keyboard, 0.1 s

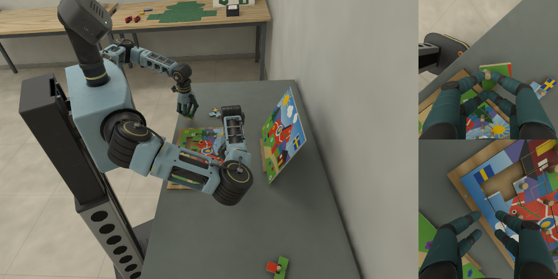R 32 796 767, 0 100 2, -85 -1 53, 24, tips 18 -20 131, 19 20 131, -19 19 131, -19 -20 131. L -162 791 1077, 0 100 0, 67 0 74, 6, tips 19 10 130, 19 -12 130, -19 -6 128, -19 6 128. Base. Camera 855, -5 67 74, 100 8 0

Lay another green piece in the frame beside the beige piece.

R> d9 s27 e2 x1 L> s18 e11 x6
